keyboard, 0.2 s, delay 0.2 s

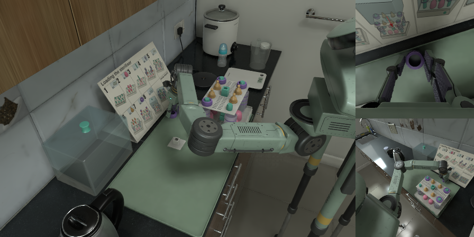R -42 810 1035, -20 96 19, 69 0 73, 42. Base. Camera 1701, -1 64 77, 100 2 0

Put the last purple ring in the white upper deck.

> r6 x6
